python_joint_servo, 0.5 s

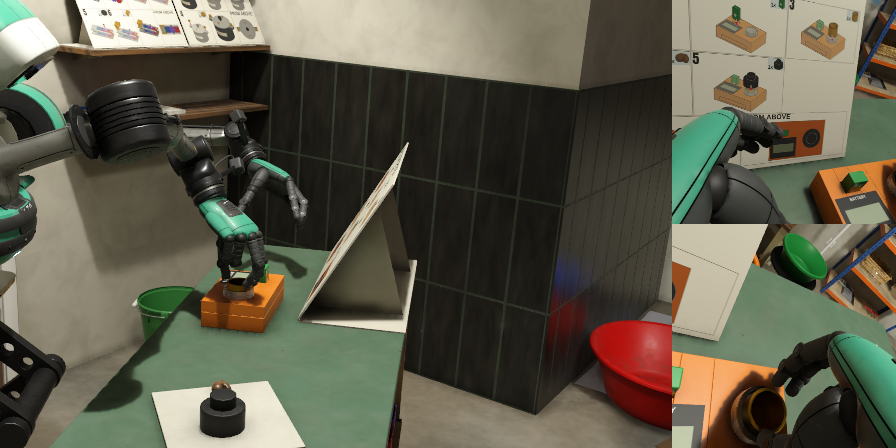R joints 121 3 -111 96 82 -93 128, 474 39 89, -1 -2 -100, 78 -63 1, 39, tips 15 19 124, 24 73 125, 6 73 125, -10 42 56, -22 42 51. L joints 59 78 -49 97 129 -52 6, 523 265 140, -16 -75 -64, -98 21 0, 96, tips 15 12 123, 21 -106 124, 4 -106 125, -13 -107 122, -28 -104 102. Torso joints 218. Base. Camera 510 -1332 572, 9 96 -27, 100 -8 6
right.servo_j([2.119, 0.059, -1.931, 1.683, 1.429, -1.631, 2.237])
right.gripper.move(0.039)
right.move_thumb(0.015, 0.019, 0.124)
right.move_index(0.024, 0.073, 0.125)
right.move_middle(0.006, 0.073, 0.125)
right.move_ring(-0.010, 0.042, 0.056)
right.move_little(-0.022, 0.042, 0.051)
left.servo_j([1.030, 1.363, -0.859, 1.691, 2.252, -0.904, 0.096])
left.gripper.move(0.096)
left.move_thumb(0.015, 0.012, 0.123)
left.move_index(0.021, -0.106, 0.124)
left.move_middle(0.004, -0.106, 0.125)
left.move_ring(-0.013, -0.107, 0.122)
left.move_little(-0.028, -0.104, 0.102)
torso.move(0.218)
base.move(0.000, 0.000, 0.000)

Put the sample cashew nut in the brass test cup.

right.servo_j([2.172, 0.297, -1.975, 1.825, 1.534, -1.750, 2.468])
right.gripper.move(0.050)
right.move_thumb(0.015, 0.014, 0.124)
right.move_index(0.024, 0.079, 0.125)
right.move_middle(0.006, 0.079, 0.125)
right.move_ring(-0.010, 0.040, 0.062)
right.move_little(-0.021, 0.038, 0.057)
